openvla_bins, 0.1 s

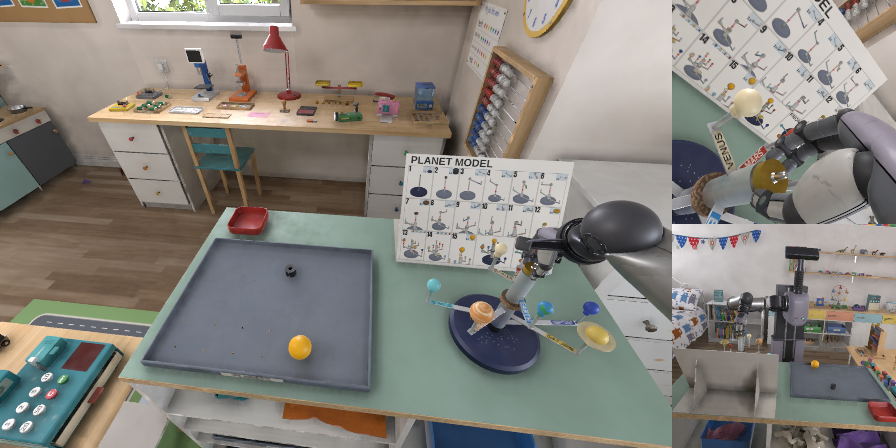R 358 79 537, 0 76 65, 35 -61 71, 21, tips 12 22 104, 20 56 105, 5 56 105, -8 34 51. Base. Head -8 41. Camera 1441, 0 -76 -66

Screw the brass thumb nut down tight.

128 128 128 128 128 128 21 128 128 128 128 128 128 128 128 128 128 128 128 128 128 128 128 128
